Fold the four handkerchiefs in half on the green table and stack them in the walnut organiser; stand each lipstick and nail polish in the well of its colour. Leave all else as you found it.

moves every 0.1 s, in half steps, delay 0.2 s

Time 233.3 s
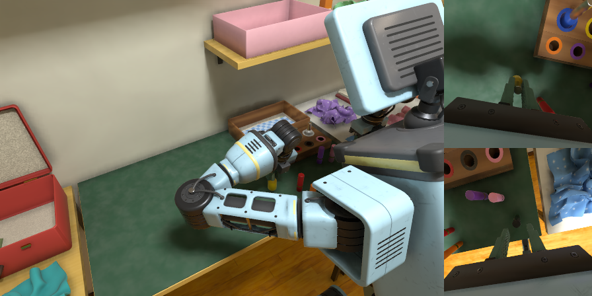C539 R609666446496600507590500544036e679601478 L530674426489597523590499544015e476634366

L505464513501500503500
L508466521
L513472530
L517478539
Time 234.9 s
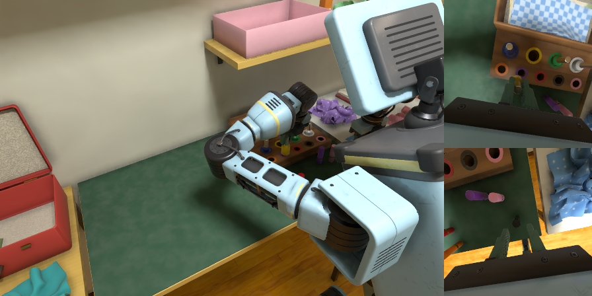C539 R609666446496600508590500544036e679601478 L547662459488597523590501544015e495624400

L499504550
L495508548e520496518
L493510545
L492508536
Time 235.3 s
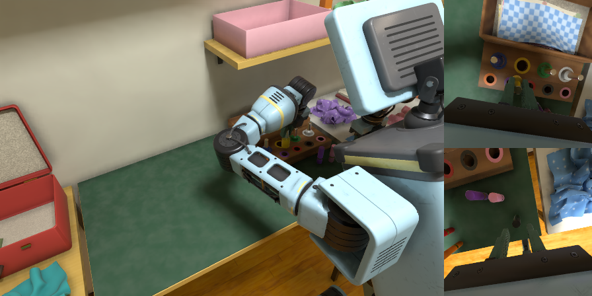C539 R609666446496600508590500544036e679601478 L547663470488597523590501544015e500624405

L492506523
L496502514
L498502508
hold
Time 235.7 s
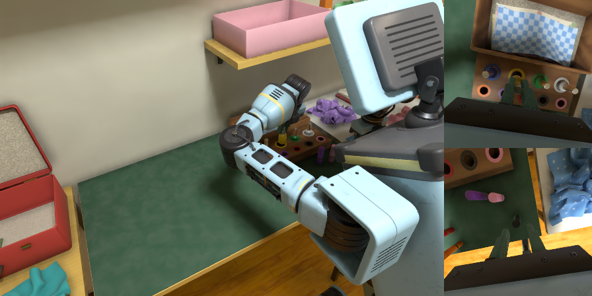C539 R609666446496600507590500544036e679601478 L546665477488596523590501544015e502624407

hold
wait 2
L498500499499498497500
L496500500
L496502500
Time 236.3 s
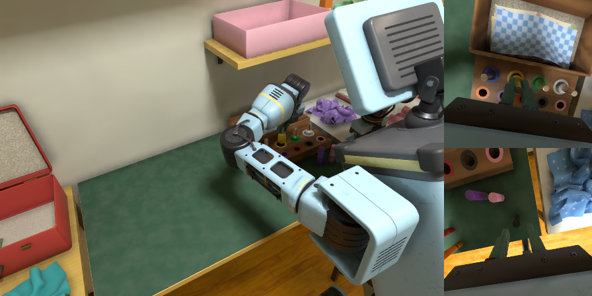C539 R609666446496600507590500544036e679601478 L546665478488596524590500544015e503624407

L500504500
L500504500
L500504500
L500506500
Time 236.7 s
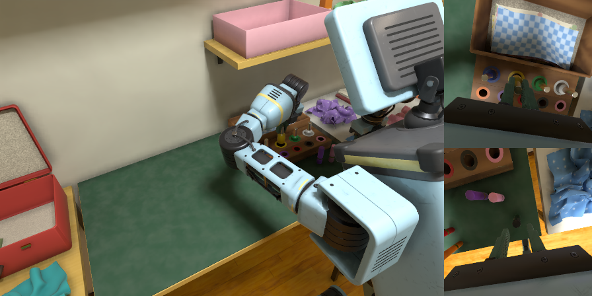C539 R609666446496600507590500544036e679601478 L545666478489597523589500545015e502624407

L500508500
L500508500
L500508500
L500510500
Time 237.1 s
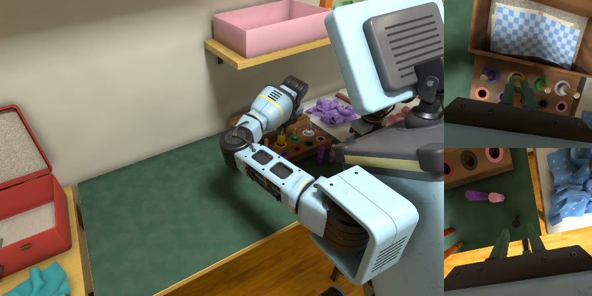C539 R609666446496600507590500544036e679601478 L545667478489597523589500545015e502625407

L500510500
L500512500
L502512501
L502512501
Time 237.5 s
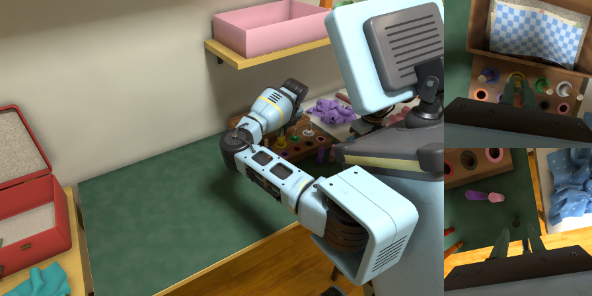C539 R609666446496600507590500544036e679601478 L545669478489597523589500545015e502627407

L500510500
L500510500
L500510500
L500512500
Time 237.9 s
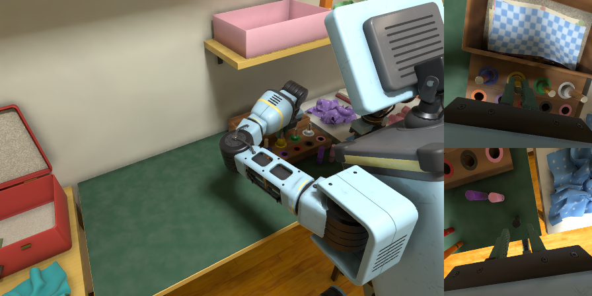C539 R609666446496600507590500544036e679601478 L545672478489597523590500545015e502628407

L500512500
L500512500
L500512500
L500510500
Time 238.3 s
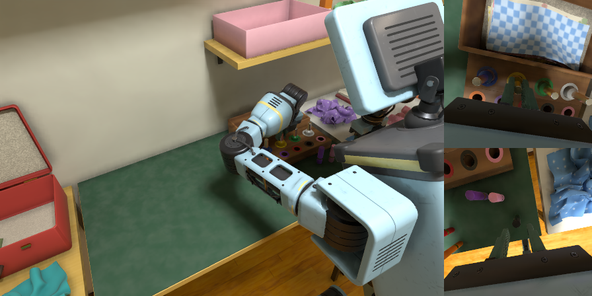C539 R609666446496600507590500544036e679601478 L545674478489597523590500545015e502630406

L500500500
hold
hold
hold
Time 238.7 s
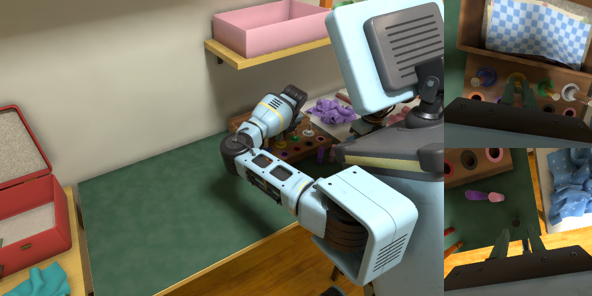C539 R609666446496600507590500544036e679601478 L545675478489597523590500545015e502630406

hold
hold
L500500500500500500515
L500500500500500500503
L500500500500500500506
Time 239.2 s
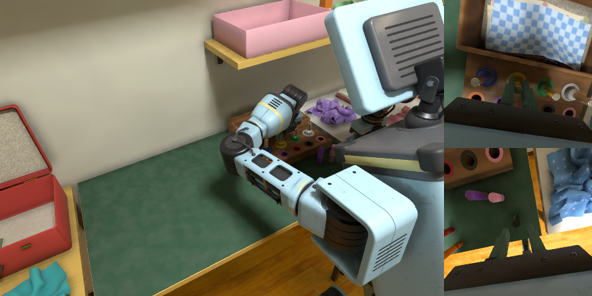C539 R609666446496600507590500544036e679601478 L545675478489597523590500545016e502630406

hold
hold
hold
L500498500500500500506
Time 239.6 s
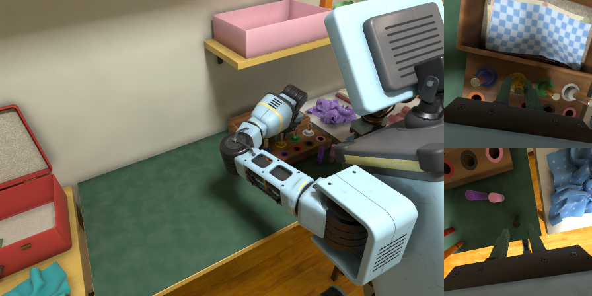C539 R609666446496600507590500544036e679601478 L545675478489597523590500545029e502630406

L501496498
L501488498500500500504
L502476496
L503466493
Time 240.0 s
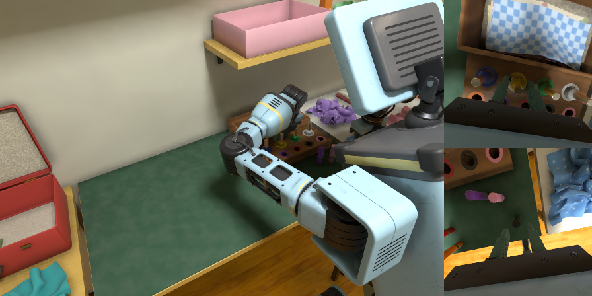C539 R609666446496600507590500544036e679601478 L545674478489597523590500545039e502629406

L503464493
L502466495
L503466493
L502468495
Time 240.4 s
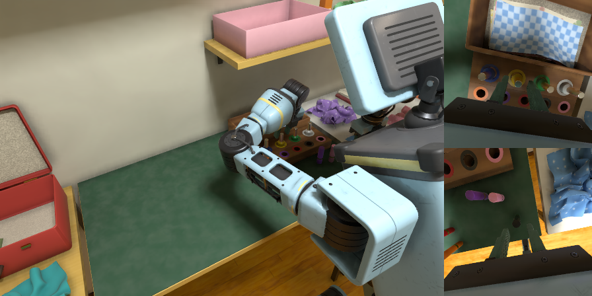C539 R609666446496600507590500544036e679601478 L546667476489597523589500545039e502626406

L502482496
L501496498
hold
hold
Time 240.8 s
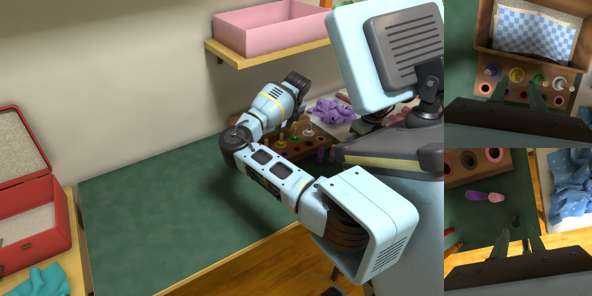C539 R609666446496600507590500544036e679601478 L546662475489597523589500545039e502624407

L499498493
L499496484498500499500
R497502501 L499494469496500498500
R497504503 L497494454495500498503
R497506503 L497492439495500498500e472496474
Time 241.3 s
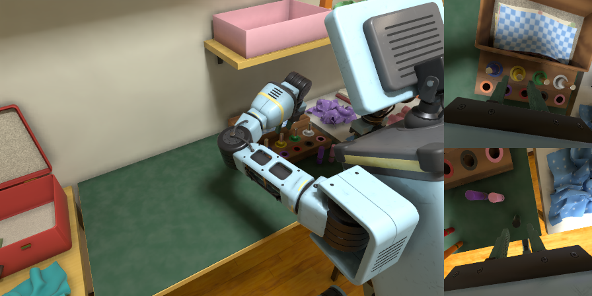C539 R609666446496600507590500544036e679601478 L546661473489597522589500545039e500624405

R497508503 L499494429493502497494e467494467
R497510501 L503496427493502497500e470490469
R497514501 L505498426493500497500e469478466
R497516503 L508500425493500497500e473480468
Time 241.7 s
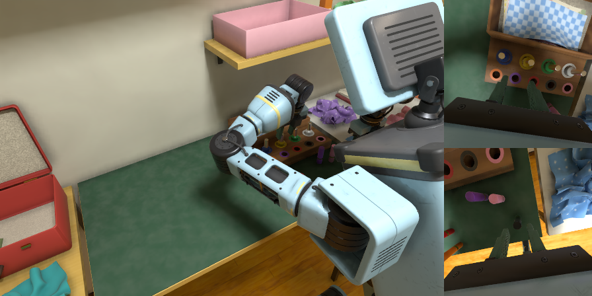C539 R609667447496600507590500544036e678602478 L546660459492598518590500544036e494623399

R497516503 L510502425493500497500
R498518504 L513506429491500496500
R498522504 L515512430491500496500
R499526502 L517516429493500497500
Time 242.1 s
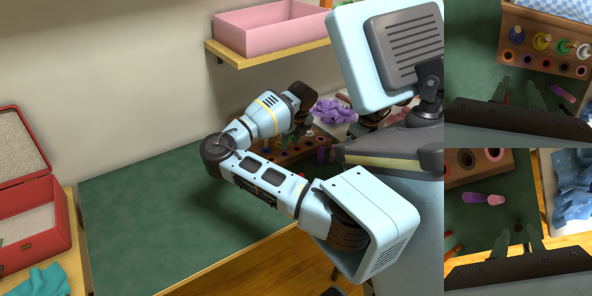C539 R608670447496600507590500544036e677603479 L548660445493599515590499544036e489621394

R499528502 L518520431493500497500
R499526502 L517520439495500498500
R499524502 L516518450495500498500
R499518502502500501500 L513514466
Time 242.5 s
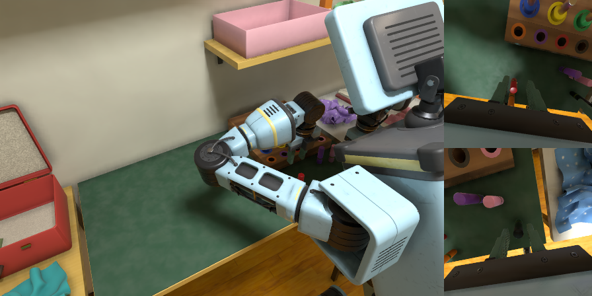C539 R608676448496600507590500544036e676607480 L551664428496600509590500544036e486624389

R500510500 L506508481
R500504500 L502504492498500499500
hold
hold
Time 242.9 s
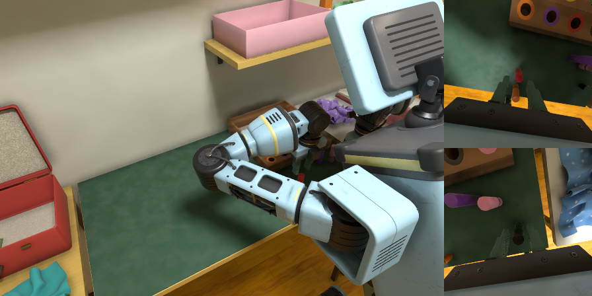C539 R608680448496600508590500544036e676609480 L553666422497600507590500544036e486625388

hold
R500500500500500500492
hold
hold
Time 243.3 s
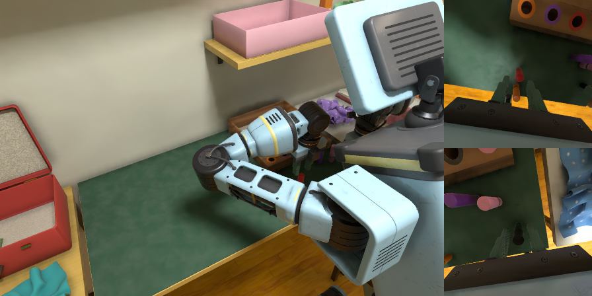C539 R608680448496600508590500544029e676609480 L553666422497600506590500544036e486625388

hold
R500500500500500500484
hold
hold
hold
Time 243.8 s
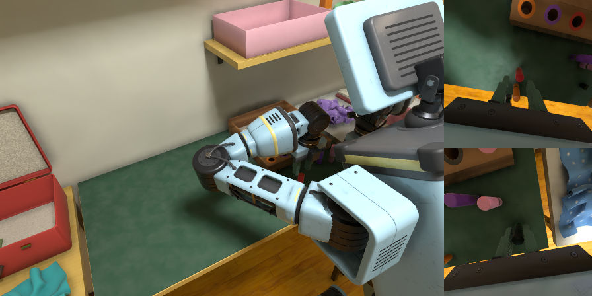C539 R608680448496600508590500544019e676609480 L553666422497600506590500544036e486625388

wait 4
R500498500
R500496500
R500492500
R500490500
R500490500
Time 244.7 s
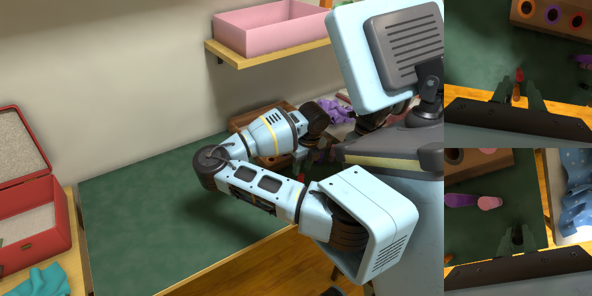C539 R608679448496600508590500544019e676609480 L553666422497600506590500544036e486625388

R500492500
R500492500498500499500
hold
hold
